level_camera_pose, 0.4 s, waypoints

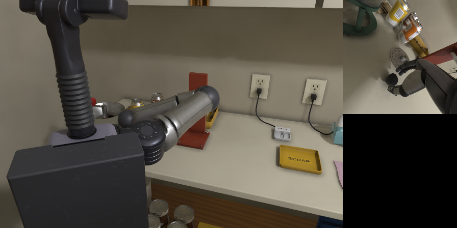R -132 635 984, 0 100 0, 47 0 88, 38, tips 13 14 104, 20 64 106, 6 65 106, -9 34 55. Base. Camera 671, -1 44 90, 100 2 0
R467659496500600500547500588038t500500500i500500500m500500500r500500500 B500500500

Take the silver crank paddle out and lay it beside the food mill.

R463639499491600504542501591037
